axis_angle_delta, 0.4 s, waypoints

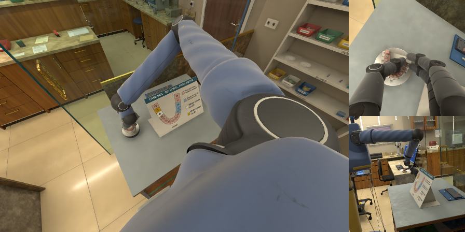R 706 -222 975, 55 -14 -82, 12 -96 24, 3, tips 0 -13 176, 15 8 177, -15 16 178. Base. Head -45 52. Camera 111 -60 1732, 43 -43 -79, -71 -71 0

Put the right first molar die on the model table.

position: 0.0 0.0 -0.3; rotation: -0.93 0.08 0.35 0.9; gripper: 0.0; thumb: 0.0 0.3 -0.1; index: 0.0 0.0 0.0; middle: 0.0 -0.6 -0.2
base: 0.0 0.0 0.0
